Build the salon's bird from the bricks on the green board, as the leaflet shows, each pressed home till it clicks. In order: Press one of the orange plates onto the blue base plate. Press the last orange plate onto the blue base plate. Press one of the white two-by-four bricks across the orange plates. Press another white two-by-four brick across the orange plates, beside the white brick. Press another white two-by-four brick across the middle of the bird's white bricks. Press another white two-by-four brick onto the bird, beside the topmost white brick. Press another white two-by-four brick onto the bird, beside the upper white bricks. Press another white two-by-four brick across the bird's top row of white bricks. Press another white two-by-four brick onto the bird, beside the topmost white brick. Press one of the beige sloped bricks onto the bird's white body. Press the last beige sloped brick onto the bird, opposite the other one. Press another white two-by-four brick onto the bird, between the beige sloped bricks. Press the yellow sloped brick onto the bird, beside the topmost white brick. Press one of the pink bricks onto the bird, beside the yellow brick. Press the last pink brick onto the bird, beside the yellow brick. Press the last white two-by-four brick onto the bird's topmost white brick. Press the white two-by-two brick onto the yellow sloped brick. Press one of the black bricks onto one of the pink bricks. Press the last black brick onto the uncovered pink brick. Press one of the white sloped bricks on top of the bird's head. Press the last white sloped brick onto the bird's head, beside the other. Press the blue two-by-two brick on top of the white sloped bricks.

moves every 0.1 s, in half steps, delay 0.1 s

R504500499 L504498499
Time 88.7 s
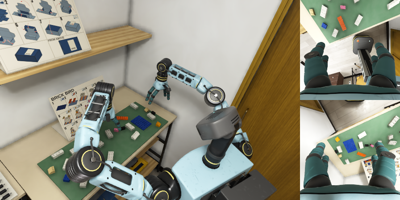C536 R536669486500600500413500450112t519434631i519566631m481566631r481434631e601629447 L471668412500600500587500550112t519566631i519434631m481434631r481566631e471630337

B503501503
B511503512
B521505525
B532508537
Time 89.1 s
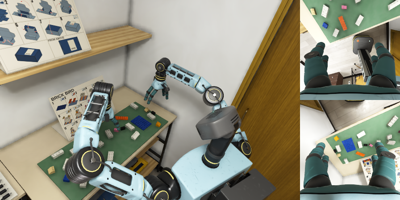C536 R530669487500600500415500447112t519434631i519566631m481566631r481434631e594629451 L467668410500600500585500553112t519566631i519434631m481434631r481566631e468630336

B540511546
B546513552
B549514557
B550514558
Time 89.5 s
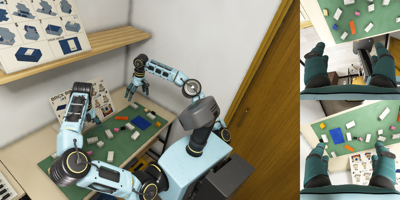C536 R495670491500600500424500435112t519434631i519566631m481566631r481434631e565629464 L444668406500600500576500565112t519566631i519434631m481434631r481566631e458630332

B548514556
B544513551
B538511544
B530508535
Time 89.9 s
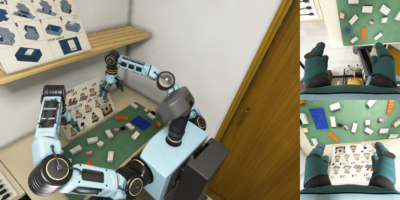C536 R460669488501600500435500424112t519434631i519566631m481566631r481434631e534629472 L423668396500600500565500576112t519566631i519434631m481434631r481566631e448630325

B520505524
B509502511
hold
hold
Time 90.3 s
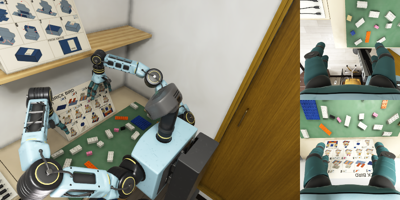C536 R450669486500600500438500421112t519434631i519566631m481566631r481434631e526628474 L418668392500600500561500579112t519566631i519434631m481434631r481566631e446630323

hold
hold
hold
hold
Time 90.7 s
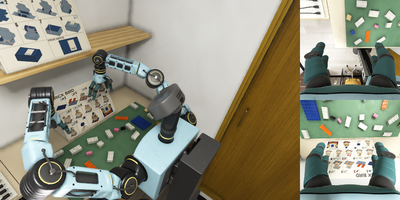C536 R451669486500600500438500421112t519434631i519566631m481566631r481434631e525629474 L418668393500600500561500579112t519566631i519434631m481434631r481566631e446630323

hold
hold
hold
hold
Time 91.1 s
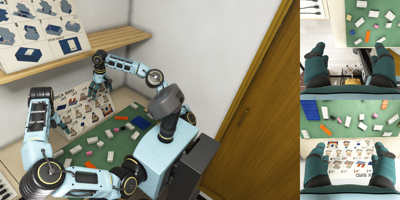C536 R451669486500600500438500421112t519434631i519566631m481566631r481434631e525629474 L419668392500600500561500579112t519566631i519434631m481434631r481566631e446630323

hold
hold
hold
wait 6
R505502496500496500500t500503500i500497500m500497500r500503500
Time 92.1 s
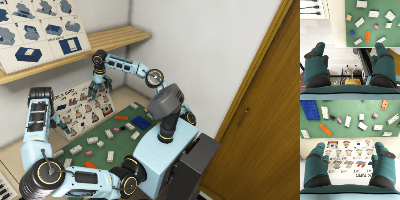C536 R451669486500600500438500421112t519434631i519566631m481566631r481434631e525629474 L418668392500600500561500579112t519566631i519434631m481434631r481566631e446630323

R504506494500492500500t500512500i500488500m500488500r500512500
R504512488500484500500t500512500
R504518482500476500500t500511500i500489500m500489500r500511500
R505526473500466500500t500511499i500490499m500490499r500510499
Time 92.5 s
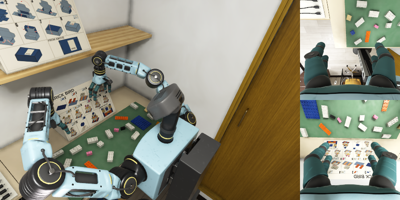C536 R451671484501600500445500416091t519447631i519554632m481554632r481446632e526629474 L418668392500600500561500579112t519566631i519434631m481434631r481566631e446630323

R506532468500460500500t500511496i500489498m500489498r500511498
R505536466500456500500t500511489i500489493m500489493r500511493
R505536465498454501500t500517483i500486486m500486486r500514486
R504536463498454501500t500514485i500484483m500484483r500516483
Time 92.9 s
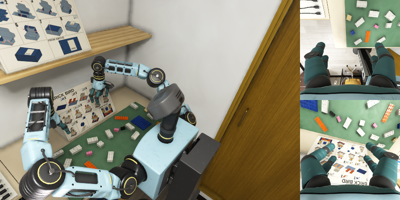C536 R451677478501600500468501405060t519464621i519540625m481540625r481460625e528629476 L418668392500600500561500579112t519566631i519434631m481434631r481566631e446630323

R504536463498454501500t500510489i500487486m500487486r500513486
R505536465501454502500t500503496i500491490m500491490r500509490
R507536464500454500500t500502497i500497496m500497496r500503496
R505536465500454500500i500498497m500498497r500502497
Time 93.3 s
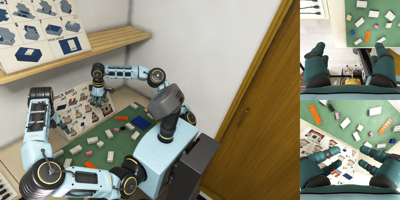C536 R451684472500600501496501400037t519474611i519526611m481526611r481474611e528630478 L418668392500600500561500579112t519566631i519434631m481434631r481566631e446630323

R505538465498454501500t500502499i500498499m500498499r500502499
R505536465498454501500t500506497i500491496m500491496r500509496
R505536465498454501500t500500501i500500499m500500499r500500499
R505536465500456500500t500498501i500502500m500502500r500498500
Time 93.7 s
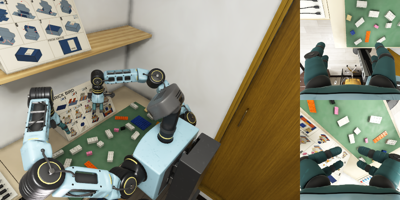C536 R451690465500600500524500403028t519478608i519521608m481521608r481479608e527632479 L418668392500600500561500579112t519566631i519434631m481434631r481566631e446630323

R505536465500454500500t500497501
R504536463500454500500
R504538463500454500500
R505538465498454501500
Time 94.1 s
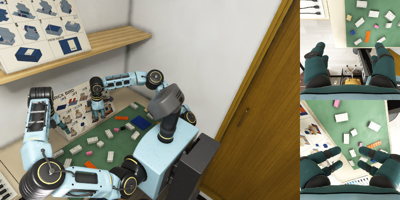C536 R452697459501600501550500414034t519475609i519525609m481525609r481475609e525634479 L418668392500600500561500579112t519566631i519434631m481434631r481566631e446630323

R505536465499454503500e488512496
R505536465498454501500
R505536465500454500500
R504536463500456500500
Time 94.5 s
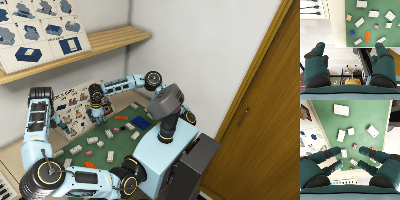C536 R452704453500600500573500431034t519475609i519525609m481525609r481475609e523636478 L418668392500600500561500579112t519566631i519434631m481434631r481566631e446630323

R504536463501454502500
R505536465501454502500
R505536465498454501500
R505536465498454501500
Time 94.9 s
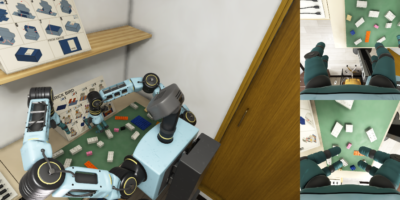C536 R452711446500600500589500454034t519475609i519525609m481525609r481475609e521640477 L418668392500600500561500579112t519566631i519434631m481434631r481566631e446630323

R503536465500454500500
R503536465500454500500
R504536463500456500500
R504536463498456501500
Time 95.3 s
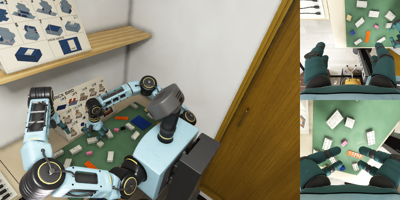C536 R452717440500600500598500481034t519475609i519525609m481525609r481475609e518644475 L418668392500600500561500579112t519566631i519434631m481434631r481566631e446630323

R505536465500454500500
R505536465500454500500
R505536465501454502500
R505536465499454503500
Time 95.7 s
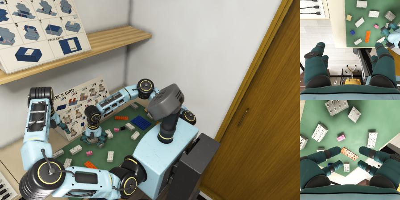C536 R452724433500600500600500509034t519475609i519525609m481525609r481475609e514648473 L418668392500600500561500579112t519566631i519434631m481434631r481566631e446630323

R505536465498454501500
R505536465500454500500
R502536463500454500500
R502538463501454502500
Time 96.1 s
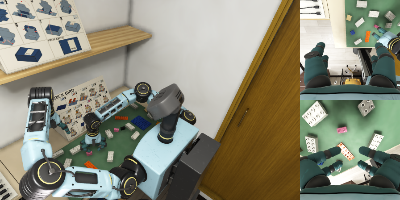C536 R453730427500600500593499536034t519475609i519525609m481525609r481475609e512652470 L418668393500600500561500579112t519566631i519434631m481434631r481566631e446630323

R502536463499454503500
R505536465498456501500
R505534466500456500500
R506534468500458500500
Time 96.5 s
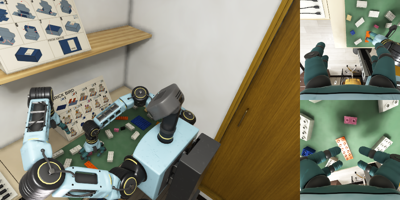C536 R453737421500600500580500561034t519475609i519525609m481525609r481475609e509657466 L418668392500600500561500579112t519566631i519434631m481434631r481566631e446630323

R503530472501462502500
R504524475498470501500
R504518480500476500500
R504512486500482500500
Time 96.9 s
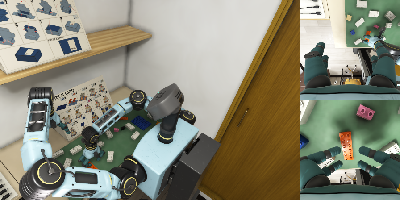C536 R453742416501600500566500575034t519475609i519525609m481525609r481475609e507660463 L418668392500600500561500579112t519566631i519434631m481434631r481566631e446630323

R503508490501488502500
hold
hold
hold
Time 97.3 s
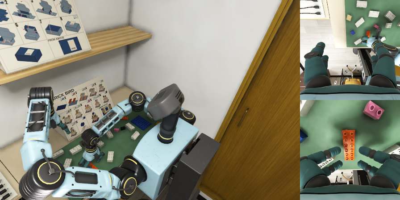C536 R453743415500600500561500579034t519475609i519525609m481525609r481475609e507661462 L418668392500600500561500579112t519566631i519434631m481434631r481566631e446630323

hold
hold
hold
R504498501
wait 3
R500504500
R500512500500498500500
R497522499
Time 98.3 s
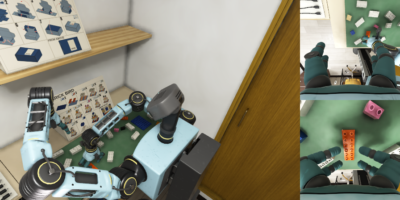C536 R453744415500600500561500579034t519475609i519525609m481525609r481475609e507662462 L418668392500600500561500579112t519566631i519434631m481434631r481566631e446630323

R499528498
R499532498500498500500
R502532499
R502526499
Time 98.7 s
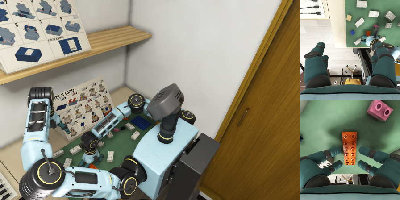C536 R452749414500600500560500580034t519475609i519525609m481525609r481475609e506665461 L418668392500600500561500579112t519566631i519434631m481434631r481566631e446630323

R503518501t500505500i500495500m500495500r500505500
R503512501
Rt500505500i500495500m500495500r500505500
Rt500505500i500495500m500495500r500505500
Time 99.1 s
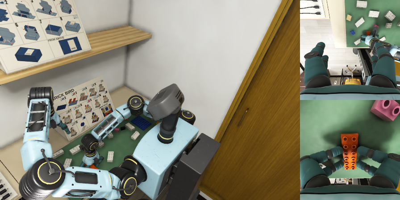C536 R452752415500600500560500580025t519480609i519521609m481521609r481479609e506667460 L418668392500600500561500579112t519566631i519434631m481434631r481566631e446630323

Rt500501499i500498499m500498499r500502499
Rt500503498i500495498m500495498r500505498
Rt500504498i500494497m500494497r500506497
hold
hold
Rr500505497
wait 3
R503490501e499490496
R503478501
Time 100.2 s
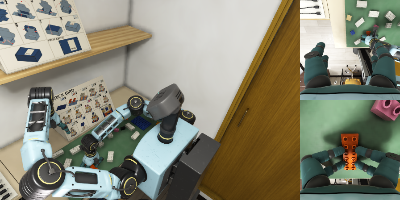C536 R452752415500600500560500580020t519482609i519518609m481518609r481482609e506666460 L418668392500600500561500579112t519566631i519434631m481434631r481566631e446630323

R504462499
R504452499
R506450504500498500500
R511458513500494500500
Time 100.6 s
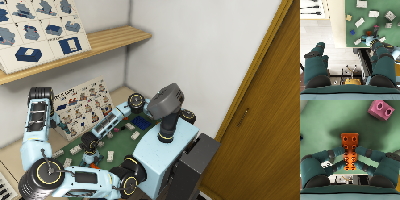C536 R452746414500600500560500580020t519482609i519518609m481518609r481482609e506661461 L418668392500600500561500579112t519566631i519434631m481434631r481566631e446630323

R525468529500486500500
R540476549500478500500
R557482571499468498500
R568486586499462498500
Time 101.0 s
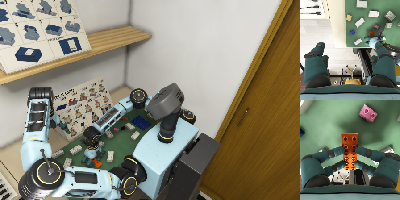C536 R457740420500600500553500585020t519482609i519518609m481518609r481482609e511657470 L418668392500600500561500579112t519566631i519434631m481434631r481566631e446630323

R575490595499458498500
R579494600500456500500
R582498601500454500500
R582500601501454497500
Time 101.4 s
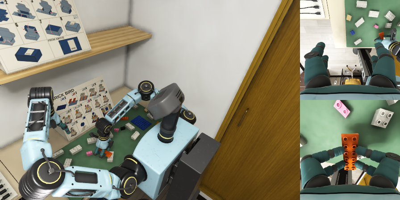C536 R469739437499600500530501595020t519482609i519518609m481518609r481482609e523653487 L418668393500600500561500579112t519566631i519434631m481434631r481566631e446630323

R582502601501454497500e587488569
R579504600501454497500e591488562
R579504600501454497500
R580504601501454497500
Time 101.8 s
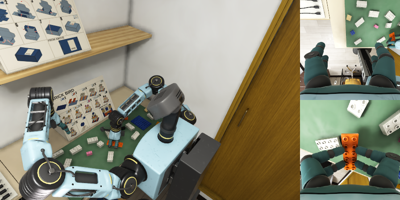C536 R483739454499600500502500600020t519482609i519518609m481518609r481482609e539651499 L418668392500600500561500579112t519566631i519434631m481434631r481566631e446630323

R580506601501454497500
R580508601500454500500
R581510599500454500500e622530534
R581510599502454499500e623544525
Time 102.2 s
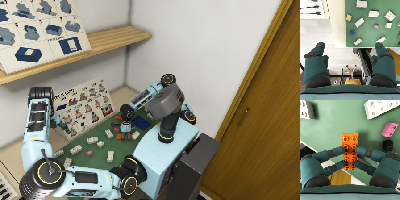C536 R496740472499600499475500597020t519482609i519518609m481518609r481482609e560653506 L418668393500600500561500579112t519566631i519434631m481434631r481566631e446630323

R582512601501454497500e626550516
R580512601501454497500e618546504
R580514601501454497500e612542493
R579516600502456499500
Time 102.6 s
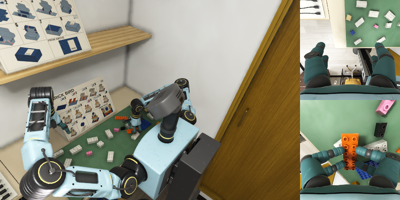C536 R509742489499600499449501586020t519482609i519518609m481518609r481482609e582661508 L419668393500600500561500579112t519566631i519434631m481434631r481566631e446630323

R574516591502458499500
R567516583502462499500
R555516568503468497500
R544516554503476497500
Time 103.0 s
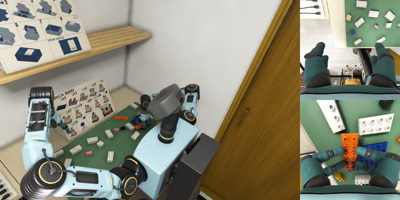C536 R522744505499600499429500571020t519482609i519518609m481518609r481482609e596666504 L419668393500600500561500579112t519566631i519434631m481434631r481566631e446631323

R530514536501484497500
R521510523502490499500
R510506511
hold
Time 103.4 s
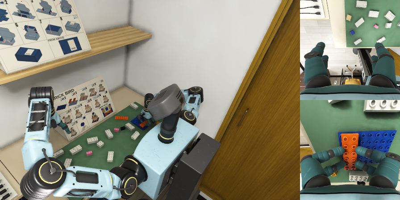C536 R527747511500600500423500563020t519482609i519518609m481518609r481482609e599667503 L419668393500600500561500579112t519566631i519434631m481434631r481566631e446631323

hold
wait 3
R501500496
hold
hold
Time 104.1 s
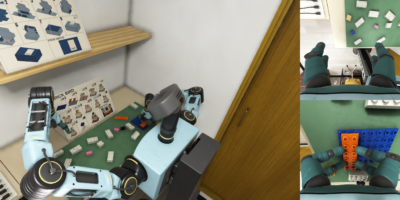C536 R527747512500600500422500563020t519482609i519518609m481518609r481482609e599667503 L419668393500600500561500579112t519566631i519434631m481434631r481566631e446631323

R499498498
hold
hold
R496502499500498500500
R489506499
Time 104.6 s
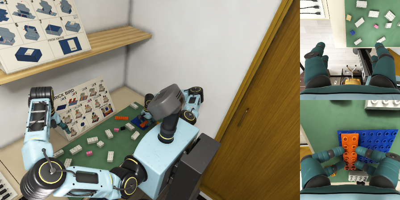C536 R526747511500600500422500563020t519482609i519518609m481518609r481482609e598667503 L419668393500600500561500579112t519566631i519434631m481434631r481566631e446631323

R489508499501498502500
R494510500
R500508500
R502508499
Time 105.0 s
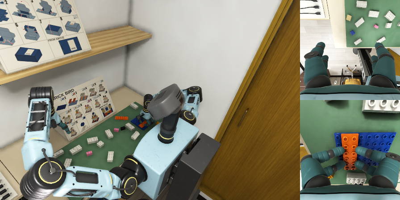C536 R525749512499600500422499562020t519482609i519518609m481518609r481482609e597667504 L418668393500600500561500579112t519566631i519434631m481434631r481566631e446631323

R501512497
R501518497
R501524497
R501530497
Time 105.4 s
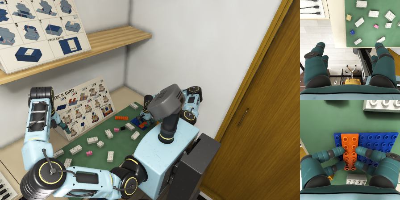C536 R525750512499600501422499562020t519482608i519518609m481518609r481482608e596667504 L419668392500600500561500579112t519566631i519434631m481434631r481566631e446631323

R502534499
R502536499
hold
R502528499t500503500i500496499m500496499r500504500
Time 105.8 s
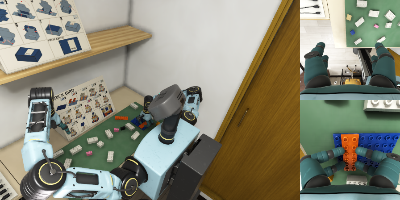C536 R525751512499600501422498562020t519482607i519518608m481518607r481482607e596667504 L419668392500600500561500579112t519566631i519434631m481434631r481566631e446631324

R502516499
R502502499
R500500500
R500500500
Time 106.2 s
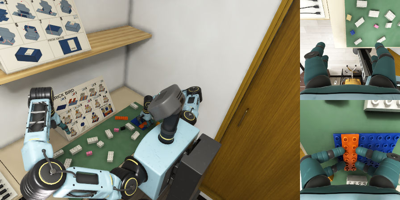C536 R525751512499600500422499562020t519482608i519518608m481518608r481482608e596667504 L418668393500600500561500579112t519566631i519434631m481434631r481566631e446631323

Ri500495498m500495498r500505498
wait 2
R501500497i500496498m500496498r500504498
Rt500501499i500499499m500499499r500501499
Rt500499500i500501500m500501500r500499500
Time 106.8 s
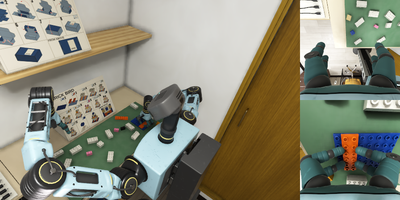C536 R525751512499600500422499562020t519482608i519518609m481518608r481482608e596667504 L419668393500600500561500579112t519566631i519434631m481434631r481566631e446631323

R501498497t500496500i500503500m500503500r500496500
R502490499i500504500m500504500
R500480500t500497500
R494472502500502500500t500498500i500502500m500502500r500498500
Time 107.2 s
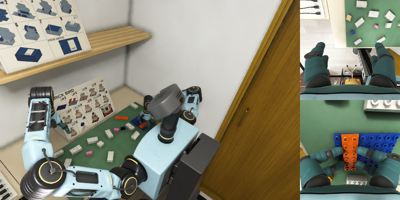C536 R525750512499600500422499562027t519479608i519521608m481521608r481479608e597667504 L418668393500600500561500579112t519566631i519434631m481434631r481566631e446631323

R486470503500506500500t500497501i500503501m500503501r500497501
R472472505500516500500i500503501m500503501r500497501
R457478511500524500500t500498501
R441482514500532500500
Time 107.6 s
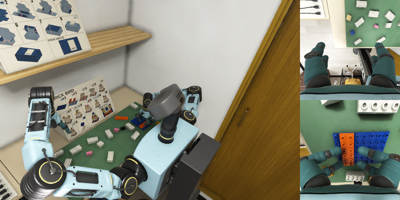C536 R522745513499600500425499567033t519476609i519524609m481524609r481476609e593666505 L419668393500600500561500579112t519566631i519434631m481434631r481566631e446631323

R430486518500538500500
R424490520500540500500
R422494521500542500500
R422498521500542500500e416490508
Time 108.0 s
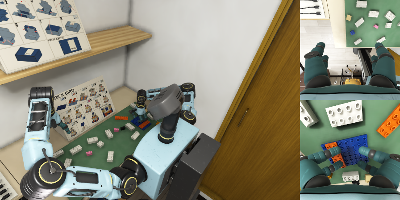C536 R509743516500600500442500582034t519475610i519525609m481525609r481475609e580664508 L418668393500600500561500579112t519566631i519434631m481434631r481566631e446631323

R422500521501542502500e417492504
R422502521501542502500
R424502520501542502500
R430502518501538502500
